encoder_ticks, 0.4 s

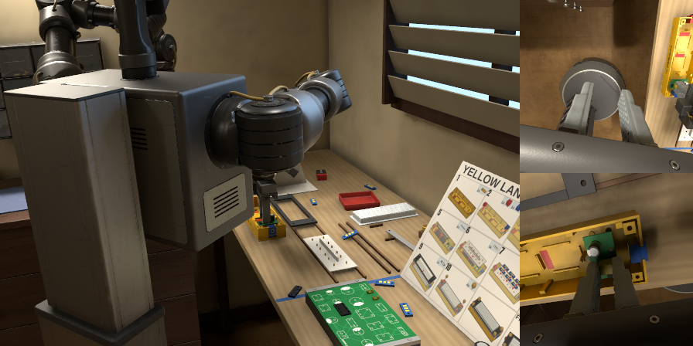R joints 91 -10 -112 77 -66 3 39, 504 57 824, 5 4 -100, -65 -76 -6, 15. L joints 138 44 -120 129 -73 29 25, 412 298 1086, 0 0 -100, 58 -82 1, 29. Torso joints 713. Base. Camera -620 -713 1415, 78 54 -32, 55 -83 -6
3079,1940,772,2925,1299,2082,2486,15,3619,2546,680,3512,1218,2377,2337,29,713,0,0,2048

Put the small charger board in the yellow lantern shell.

3066,1936,763,2914,1308,2074,2477,0,3619,2545,680,3512,1218,2377,2338,29,713,0,0,2048
